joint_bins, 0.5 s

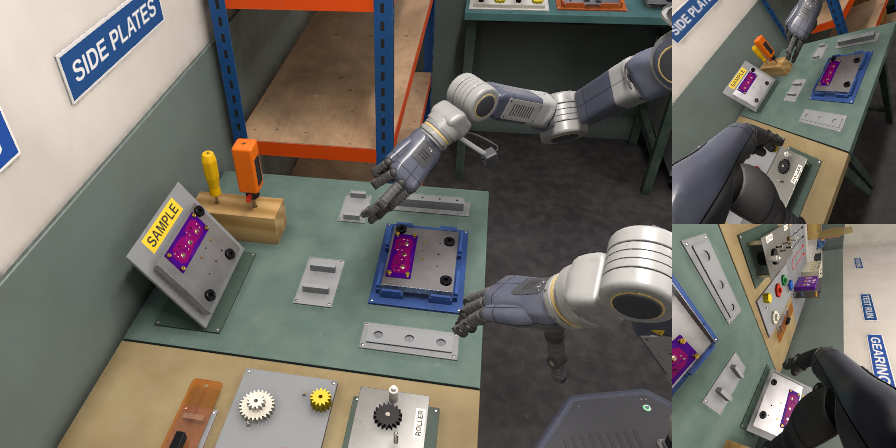R joints 52 48 -65 100 44 -59 -55, 598 -200 181, 66 -27 -70, 38 92 0, 96, tips 15 -12 123, 24 105 125, 6 104 125, -9 41 66, -21 39 59. L joints 33 51 -19 99 57 -116 -28, 480 220 252, 0 0 -100, -62 78 0, 96, tips 15 12 123, 21 -106 124, 4 -106 125, -13 -107 122, -28 -104 102. Torso joints 586. Base. Camera 702 708 864, -2 -78 -63, -100 7 -6

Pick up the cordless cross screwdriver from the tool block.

126 129 128 124 129 129 128 255 128 128 128 128 128 128 128 128 128 128 128 128 128 128 128 127 129 127 124 127 130 126 255 128 128 128 128 128 128 128 128 128 128 128 128 128 128 128 128 146 127 138
